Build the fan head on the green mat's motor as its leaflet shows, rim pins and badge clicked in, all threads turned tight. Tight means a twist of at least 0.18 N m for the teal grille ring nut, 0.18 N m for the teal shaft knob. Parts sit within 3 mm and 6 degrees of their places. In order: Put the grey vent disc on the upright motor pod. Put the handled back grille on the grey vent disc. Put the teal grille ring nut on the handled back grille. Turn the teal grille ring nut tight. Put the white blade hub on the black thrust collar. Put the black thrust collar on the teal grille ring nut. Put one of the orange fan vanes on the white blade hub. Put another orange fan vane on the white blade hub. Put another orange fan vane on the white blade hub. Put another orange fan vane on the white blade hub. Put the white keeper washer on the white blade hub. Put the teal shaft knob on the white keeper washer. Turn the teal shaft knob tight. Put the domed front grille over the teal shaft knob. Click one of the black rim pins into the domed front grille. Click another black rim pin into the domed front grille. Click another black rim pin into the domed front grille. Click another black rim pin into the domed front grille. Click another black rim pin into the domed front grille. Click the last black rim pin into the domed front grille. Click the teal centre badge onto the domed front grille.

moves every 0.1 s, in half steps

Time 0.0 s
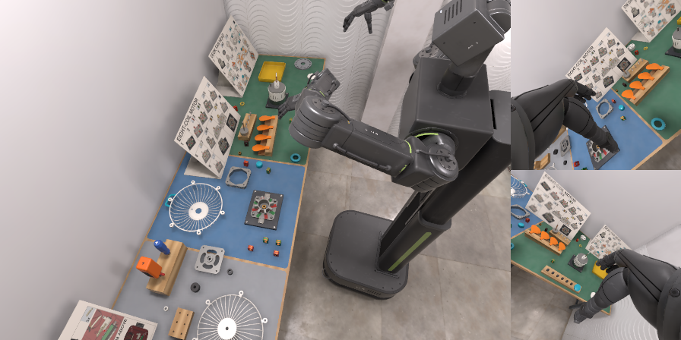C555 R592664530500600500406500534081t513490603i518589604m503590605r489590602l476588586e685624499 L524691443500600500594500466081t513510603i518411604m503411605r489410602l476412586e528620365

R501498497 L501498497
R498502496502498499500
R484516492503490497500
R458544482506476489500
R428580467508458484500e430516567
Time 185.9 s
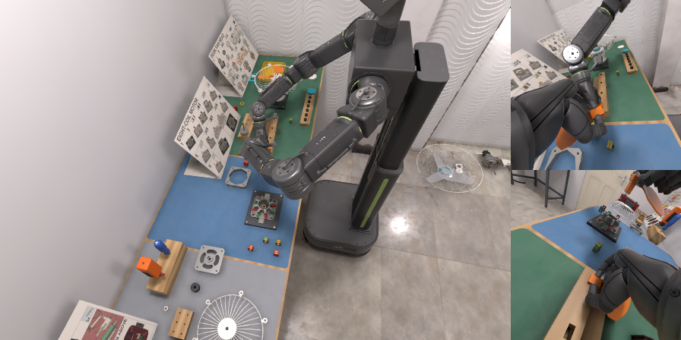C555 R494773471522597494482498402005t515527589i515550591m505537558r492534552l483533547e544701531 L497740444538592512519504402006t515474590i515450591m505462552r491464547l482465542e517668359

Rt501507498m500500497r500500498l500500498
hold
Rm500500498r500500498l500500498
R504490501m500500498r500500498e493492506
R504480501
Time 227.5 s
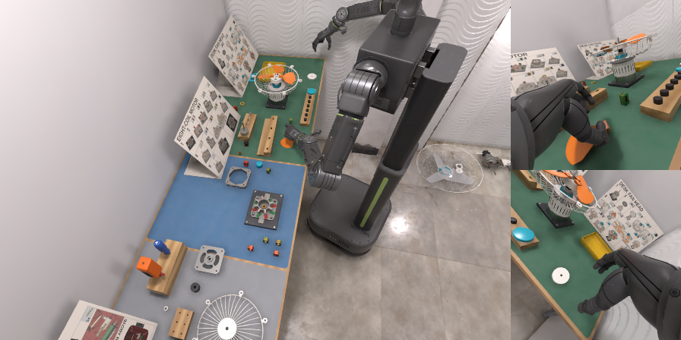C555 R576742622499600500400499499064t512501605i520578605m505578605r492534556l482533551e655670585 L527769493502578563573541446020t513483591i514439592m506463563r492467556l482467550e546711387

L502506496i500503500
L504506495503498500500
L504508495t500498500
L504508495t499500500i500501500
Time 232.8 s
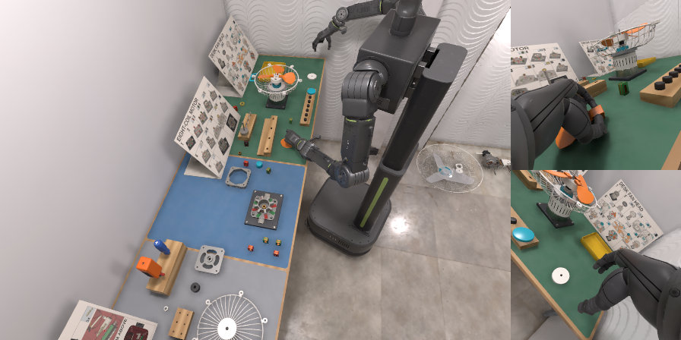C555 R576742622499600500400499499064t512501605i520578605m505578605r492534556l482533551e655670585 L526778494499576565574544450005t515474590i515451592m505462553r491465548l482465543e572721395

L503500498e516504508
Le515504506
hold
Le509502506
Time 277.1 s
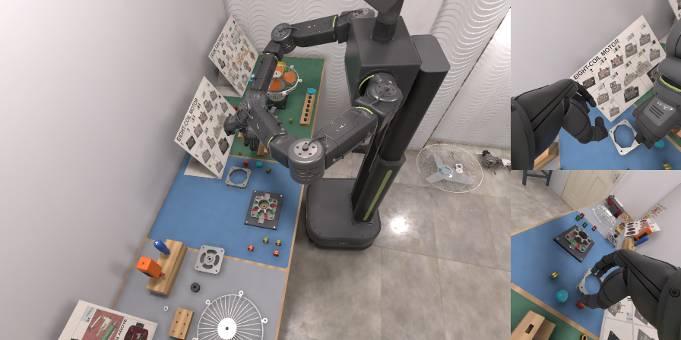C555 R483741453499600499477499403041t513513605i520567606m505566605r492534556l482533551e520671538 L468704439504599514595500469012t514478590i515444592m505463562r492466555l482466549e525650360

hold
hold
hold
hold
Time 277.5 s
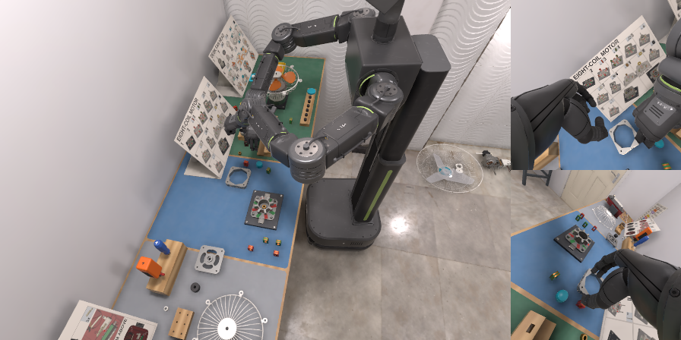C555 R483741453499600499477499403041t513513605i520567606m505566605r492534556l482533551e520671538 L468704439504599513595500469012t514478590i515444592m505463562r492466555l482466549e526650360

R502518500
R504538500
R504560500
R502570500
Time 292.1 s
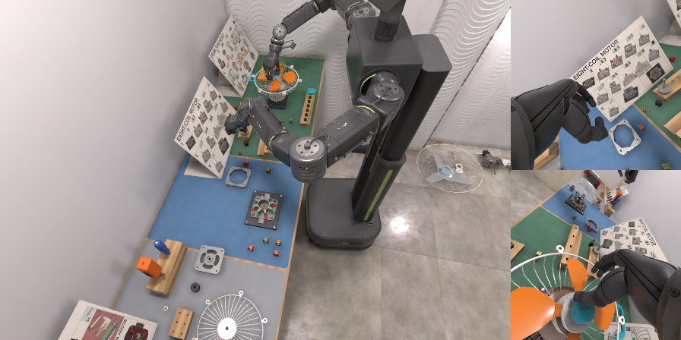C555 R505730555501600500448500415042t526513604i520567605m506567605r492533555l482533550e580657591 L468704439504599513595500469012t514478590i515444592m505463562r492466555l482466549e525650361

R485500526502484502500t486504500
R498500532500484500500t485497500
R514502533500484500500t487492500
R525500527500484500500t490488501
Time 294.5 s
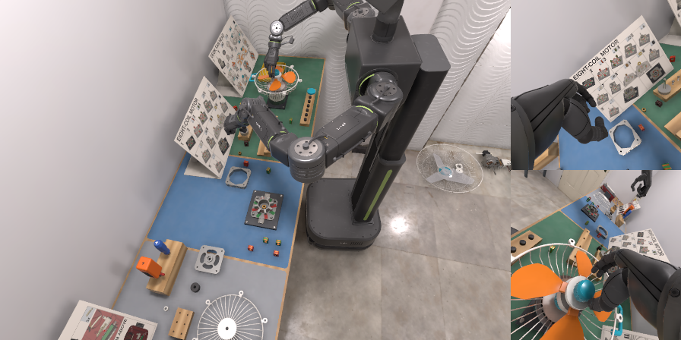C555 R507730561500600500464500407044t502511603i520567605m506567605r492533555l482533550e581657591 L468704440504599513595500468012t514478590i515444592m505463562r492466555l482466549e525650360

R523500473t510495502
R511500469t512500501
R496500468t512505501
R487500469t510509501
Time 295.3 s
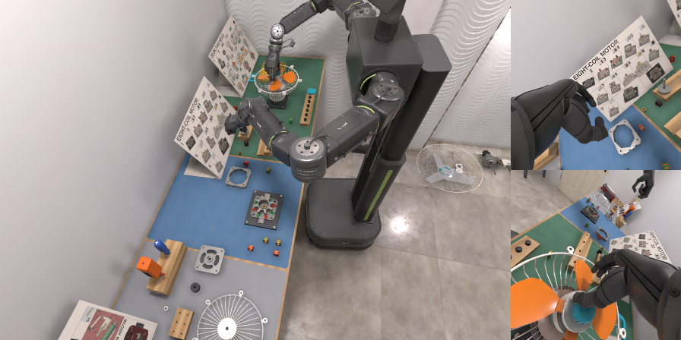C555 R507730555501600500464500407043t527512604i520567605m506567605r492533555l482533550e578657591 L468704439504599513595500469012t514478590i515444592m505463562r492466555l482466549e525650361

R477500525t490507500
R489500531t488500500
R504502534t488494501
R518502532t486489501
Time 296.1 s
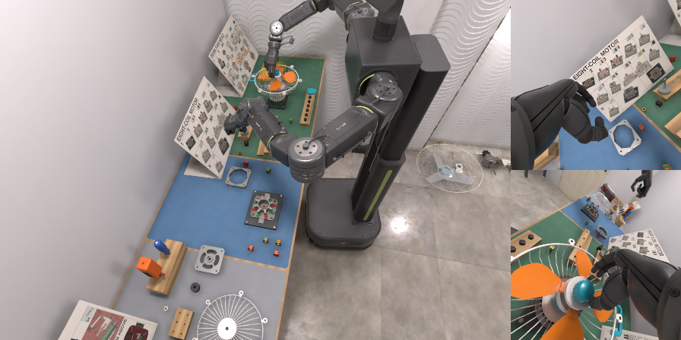C555 R507730561500600500464500407042t501513603i520567605m506567605r492533555l482533550e581657591 L468704440504599513595500468012t514478590i515444592m505463562r492466555l482466549e525650360

Rt508490501
Rt508500501
Rt506506500
Rt504508500
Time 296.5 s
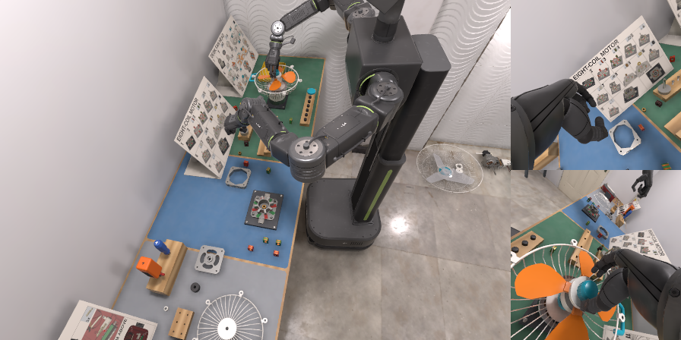C555 R508731562500600500464500407049t511506605i520567605m506567605r492533555l482533550e581657591 L468704440504599513595500468012t514478590i515444592m505463562r492466555l482466549e525650361

hold
Rt502506500
R505498493t502507500
R512498485t502507500
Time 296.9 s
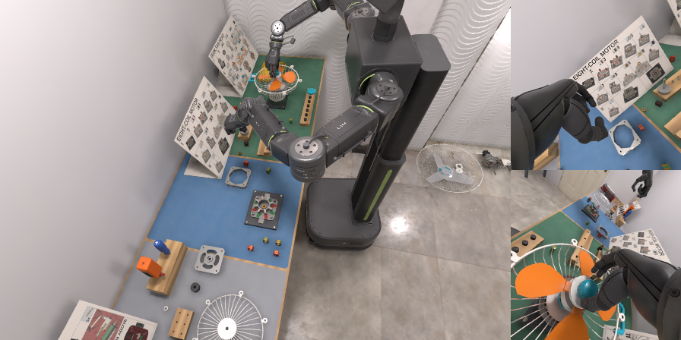C555 R508731562500600500464500407046t512508604i520567605m506567605r492533555l482533550e581657591 L468704440504599513595500468012t514478590i515444592m505463562r492466555l482466549e525650361

R515498476t502508500
R515498468
R504498465t503511499
R492498465t502513499
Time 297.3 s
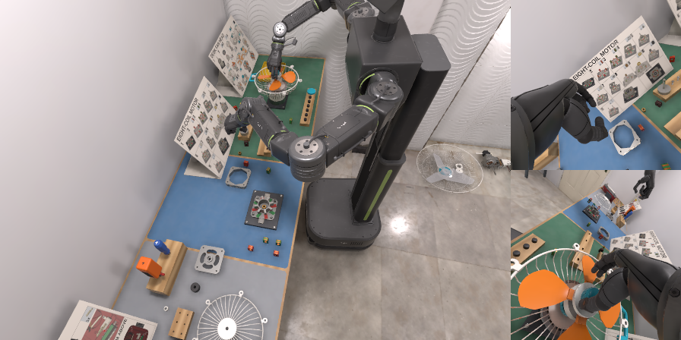C555 R510731558500600500464500407049t514505605i520567605m506567605r492533555l482533550e583657592 L468704440504599513595500468012t514478590i515444592m505463562r492466555l482466549e525650360

R479498470t500515499
R470498483t496514499
R466498498t493510499
R469498509t491505499
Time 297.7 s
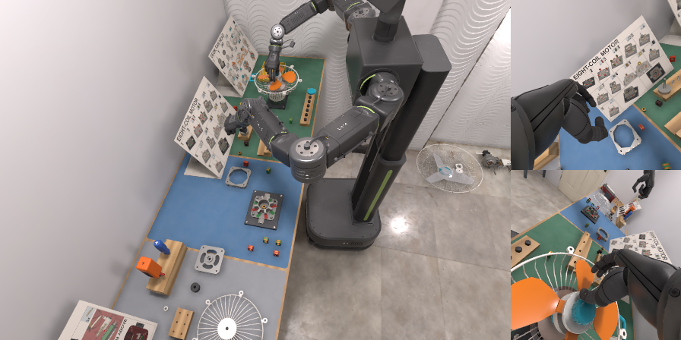C555 R506731555500600500464500407034t518521604i520567605m506567605r492533555l482533550e579658591 L468704439504599513595500469012t514478590i515444592m505463562r492466555l482466549e525650361

R478498521t492499500
R491498527t496495501
R503498528t500492501
R515500527t502490501
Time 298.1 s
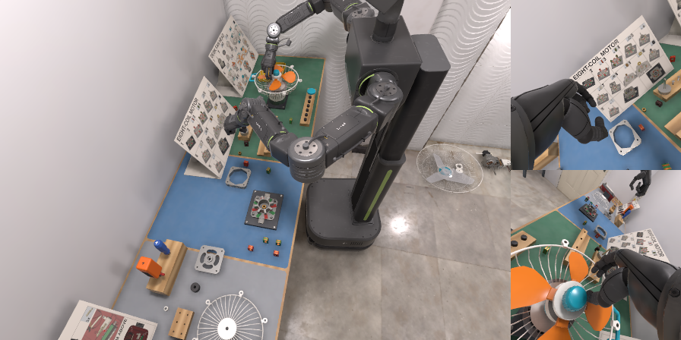C555 R503731559500600500464500407033t509522603i520567605m506567605r492533555l482533550e577658591 L468704440504599513595500469012t514478590i515444592m505463562r492466555l482466549e525650360

R524500519t503488501
R532502515t505486501
R537502504t507485501
R537502492t511486501
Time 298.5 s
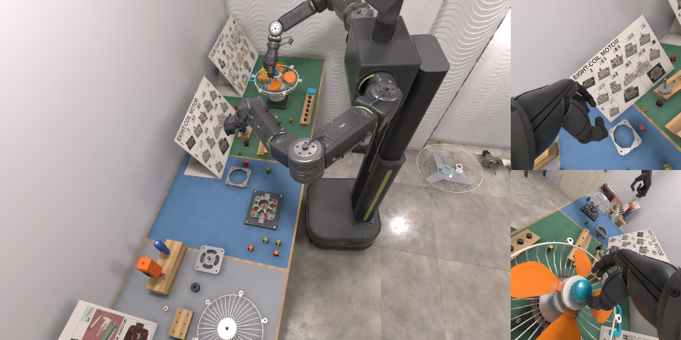C555 R506731561500600500464500407042t504512603i520567605m506567605r492533555l482533550e580657591 L467704439504599513595500469012t514478590i515444592m505463562r492466555l482466549e526650360

R532500478t514491501
R519498470t511498501
R502498468t503504501
R489500469t497507500
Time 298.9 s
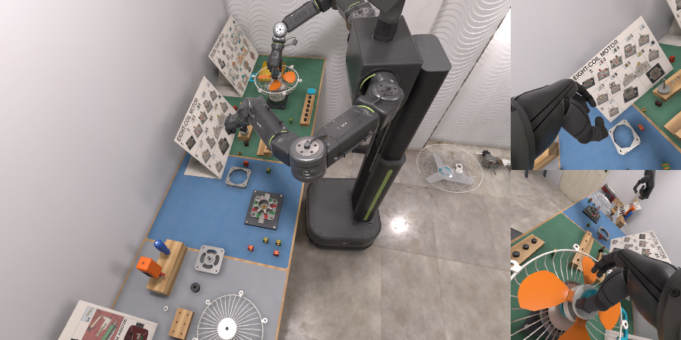C555 R510731558500600500464500407051t518504604i520567605m506567605r492533555l482533550e583657592 L468704440504599513595500468012t514478590i515444592m505463562r492466555l482466549e525650361

R481500476t495507500
R474498485t493510500
R469498493t492514500
R466498504t491517500
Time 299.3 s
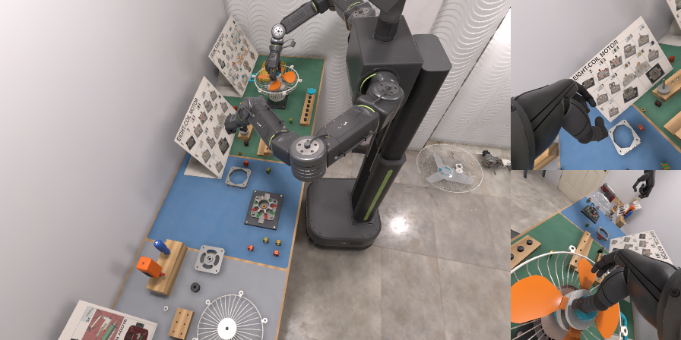C555 R508731555501600500463500407054t524500604i520567605m506567605r492533555l482533550e579658591 L469704440504599513595500468012t514478590i515444592m505463562r492466555l482466549e525650361

R469498513t487519500
R474498523t484521500
R485498528t479523500
R495498527t475522499
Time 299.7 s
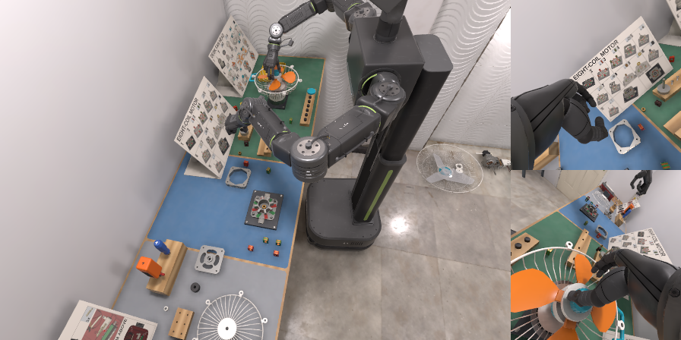C555 R506731558501600500463500407047t535507603i520567605m506567605r492533555l482533550e578658591 L469704439504599513595501468012t514478590i515444592m505463562r492466555l482466549e525650361

R503500524t471520498
R510500515t470516498
R513500505t470511498
R513500494t472508498
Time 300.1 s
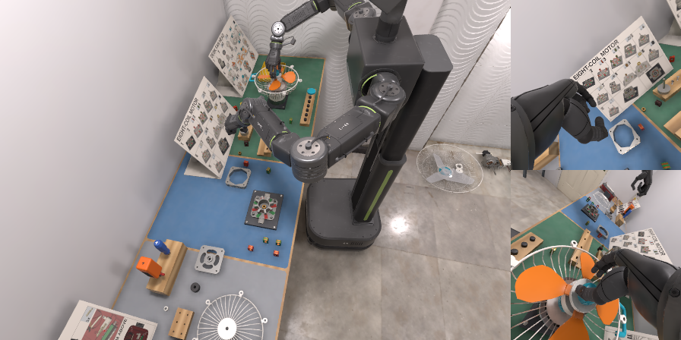C555 R509731561501600500463500407034t526520603i520567605m506567605r492533555l482533550e581658591 L469704439504599513595500469012t514478590i515444592m505463562r492466555l482466549e525650361

R510500485t474505497
R504498477t475503497
R495498470t476503496
R482498468t478504496
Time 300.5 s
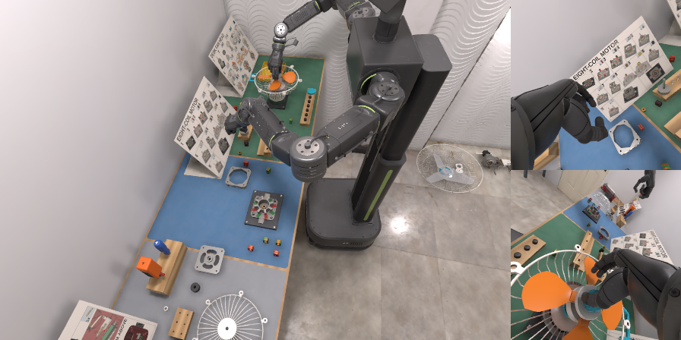C555 R511731558501600500463500407041t514514604i520567605m506567605r492533555l482533550e583657592 L468704440504599513595500469012t514478590i515444592m505463562r492466555l482466549e525650361

R471498473
R460498480e465502496
R453498493
R451500509t479511496
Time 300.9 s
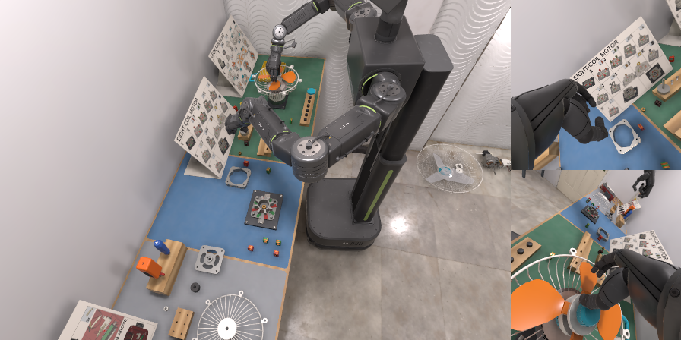C555 R508731554501600500462500407041t517513604i520567605m506567605r492533555l482533550e579658591 L469703439504599513595501468012t514478590i515444592m505463562r492466555l482466549e525650361

R458500525
R478502535t496498500
R502498534t513492503
R522494532t516491504
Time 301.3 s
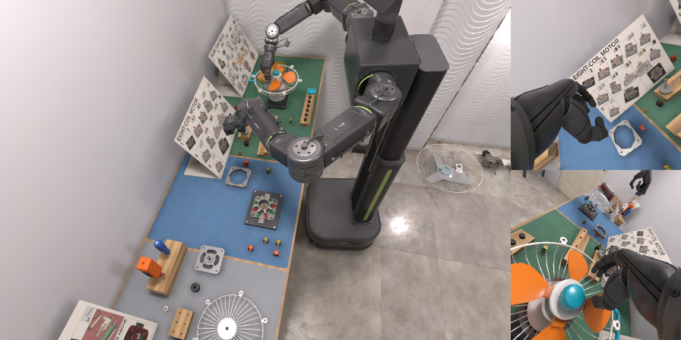C555 R502732559500600500464500407036t499519602i520567605m506567605r492533555l482533550e576658590 L467704440504599513595500469012t514478590i515444592m505463562r492466555l482466549e525650360

R531496525t513493502
R536498514
R531502507t506498500
R522500502t507500501
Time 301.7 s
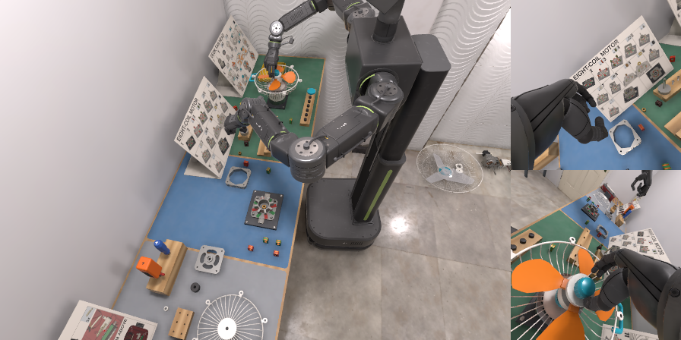C555 R507731562500600500464500407044t510511604i520567605m506567605r492533555l482533550e580657591 L468704440504599513595500469012t514478590i515444592m505463562r492466555l482466549e525650360

hold
Rt504501501
Rt502501500
Rt501502500
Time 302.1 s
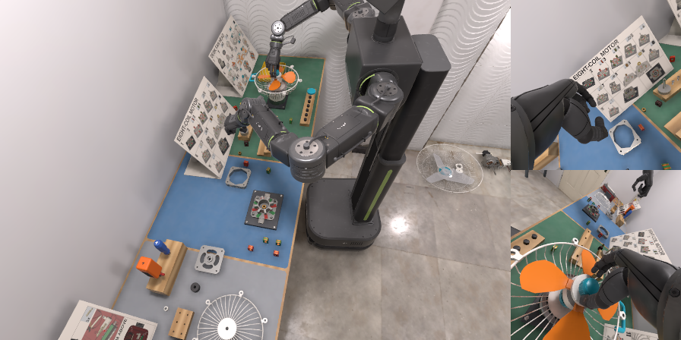C555 R508731563500600500464500407044t515511605i520567605m506567605r492533555l482533550e581657591 L468704440504599513595500469012t514478590i515444592m505463562r492466555l482466549e525650360

Rt499500500i500497500m500498500
R502498498500494500500t498505499i500498500
R502498498500486500500t499515498i499493499m499494499r500501498l500500499
R504500500500476500500t500527494i499489498m499489497r500500497l500500498
R504500500500468500500t501530491i499487497m499488496
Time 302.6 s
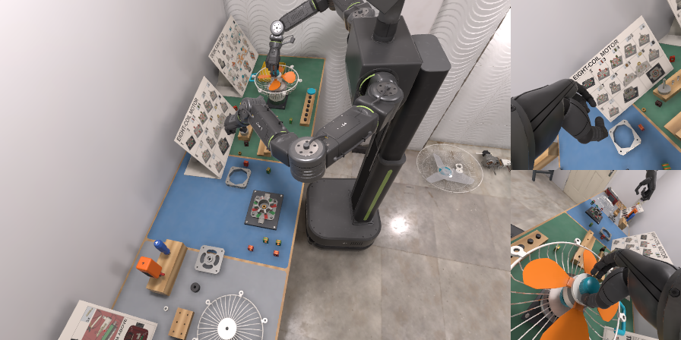C555 R509732563500600500470500405033t514516604i519560604m505561604r492534554l482533549e580657591 L468704440504599513595500468012t514478590i515444592m505463562r492466555l482466549e525650361

R502500500500462500500t499499500i500504501m500503501r500500502l500500501
R502498496500458500500t498495501i501508502r500500502
R502498496500458500500t497493501i501508502m501509503
R502500500500462500500t498495500i500503500m500503501r500500501
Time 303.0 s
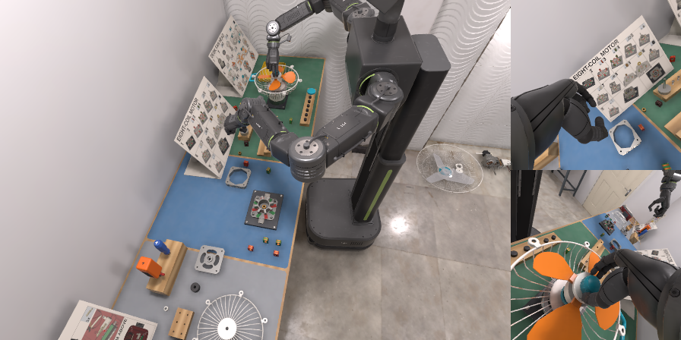C555 R509732564500600500493500400036t513515605i520564606m505564605r492534555l482533550e576659590 L468704439504599513595500469012t514478590i515444592m505463562r492466555l482466549e526650360

R504500504500470500500t500499500
R504500504500478500500m500499500
hold
R504498500502494500500t500501500
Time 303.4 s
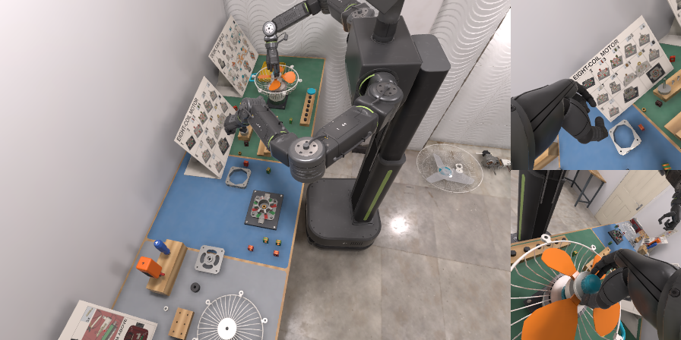C555 R509732564500600500508500400038t512514605i520564605m505564605r492534555l482533550e573660589 L468704440504599513595500468012t514478590i515444592m505463562r492466555l482466549e525650360

R502498498
Rt500503500i500498500m500497500
Rt500505500i500496500m500495500
Rt500505500i500496500m500495500
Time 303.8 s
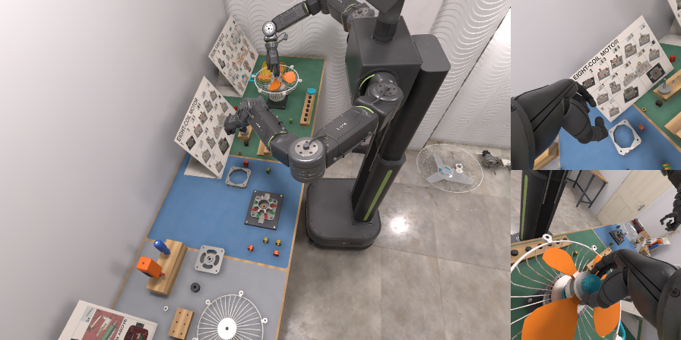C555 R509732564500600500508500400034t513516605i520563605m505562605r492534555l482533550e572660589 L468704440504599513595500469012t514478590i515444592m505463562r492466555l482466549e525650360

Rt500505500i500496500m500495500
Rt500505500i500496500m500495500
Ri500496500m500495500
Rt500501500i500501500m500499500
Rt501513497i500495499m500494498r500500499l500500499
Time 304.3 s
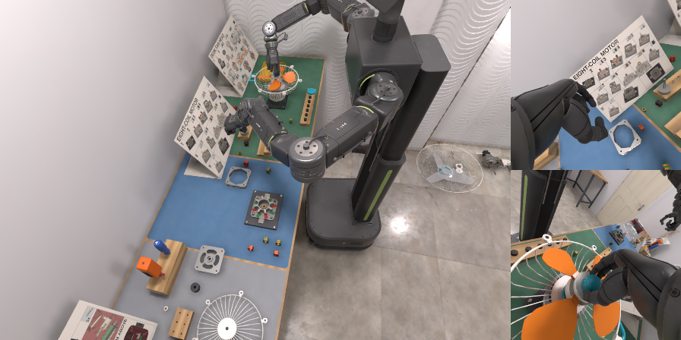C555 R509732564500600500508500400027t513519605i520559605m505558606r492534555l482533550e572660589 L468704440504599513595500469012t514478590i515444592m505463562r492466555l482466549e525650360

Rt502525491i499490497m499489495r500500497l500500498
Rt504533486i498484495m499484492l501500498
Rt503531487l501501498
Rt503531487i498485496m500483493r500500498l501501498
Rr500500498
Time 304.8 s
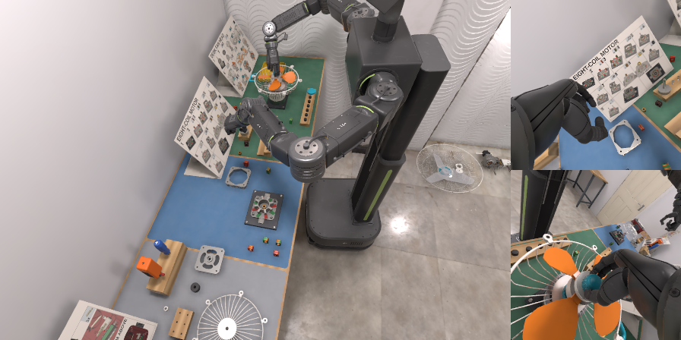C555 R509732564500600500508500400023t513522604i520557605m505557605r492534552l482534547e572660589 L468704440504599513595500468012t514478590i515444592m505463562r492466555l482466549e525650360

Rr500500498l500500498
Rr500500498l500500498
hold
Ri498485495r500500498l500500498
R502498498500514500500
R502498498500540500500
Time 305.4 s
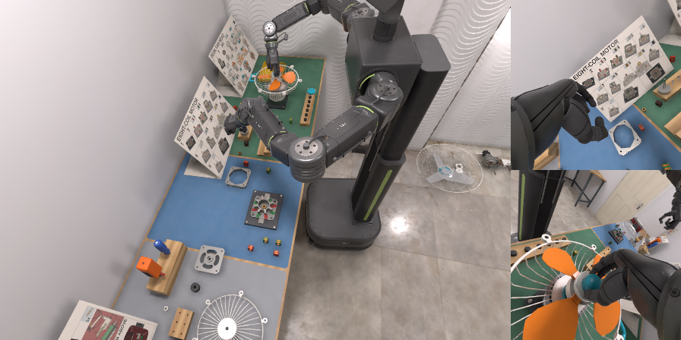C555 R509732564500600500507500400023t513522604i520557605m506557605r492534549l482534544e573660590 L468704440504599513595500468012t514478590i515444592m505463562r492466555l482466549e525650360

R502498498500564500500r500501499l500501499
R502498498500578502500
R500498498500582502500t507532486m498482492
R500498498500584502500
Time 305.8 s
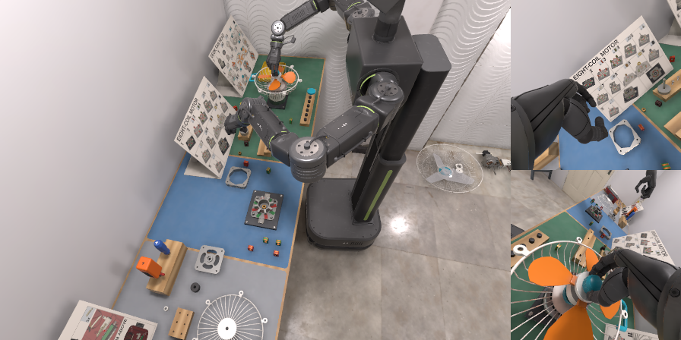C555 R510732564500600501461501408022t508522604i521556605m505558606r492534548l482535543e581658591 L468704440504599513595500469012t514478590i515444592m505463562r492466555l482466549e525650361

R500498498500584502500t510532487i497487496r499501499
R500498498500584502500
R502498498500582500500t513531486i496486495
R504496498500582500500
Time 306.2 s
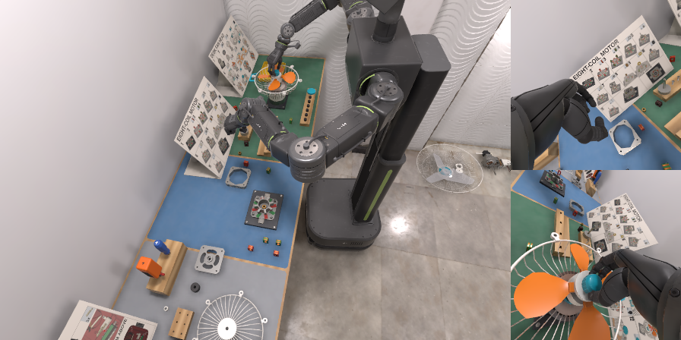C555 R509732564501600501422501437020t506523604i521556605m504556605r491535547l482535543e590655592 L468704440504599513595500469012t514478590i515444592m505463562r492466555l482466549e525650361

R502498498500584502500t515531486m500485493r500501499
R502498498500584502500
R502496498498574502500t516531486i497485495
R502496498498558502500
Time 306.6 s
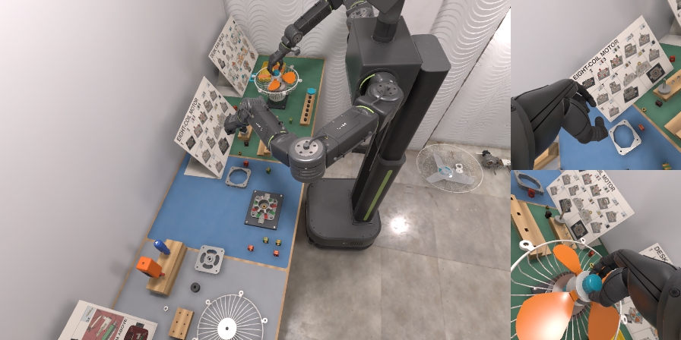C555 R509732564501600500403501477020t505524603i520556605m504556605r491536547l482535543e594653592 L468704440504599513595500468012t514478590i515444592m505463562r492466555l482466549e525650361

R500496498500542502500t519531486m501484493
R502496498502534500500
R502496498502532500500
R502496498500532500500t521532485m498483493
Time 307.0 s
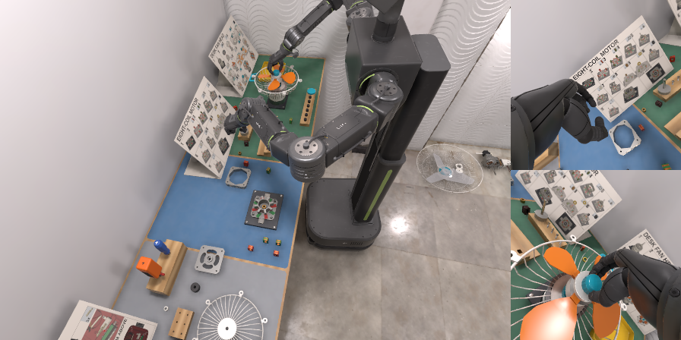C555 R509732564500600500400500496020t505523603i521556605m507557605r491536547l482535543e594653592 L468704440504599513595500468012t514478590i515444592m505463562r492466555l482466549e525650361

R502496498500530500500
R502498498500498500500
hold
hold
